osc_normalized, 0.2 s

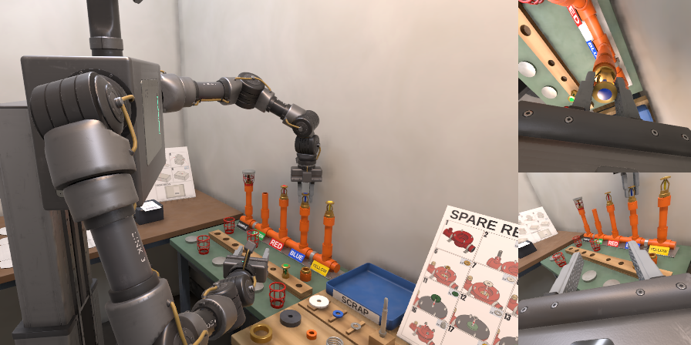R 370 111 185, 31 95 0, 95 -31 0, 66. L 597 428 228, 1 0 -100, 99 -16 0, 28. Base. Camera 268 -837 668, 12 96 -25, 99 -12 1

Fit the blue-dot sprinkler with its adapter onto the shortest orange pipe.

[0.000, 0.000, 0.000, 0.000, 0.000, 0.000, -0.21, 0.002, -0.001, -0.006, 0.000, 0.000, 0.000, 0.21, 0.000, 0.000, 0.000]
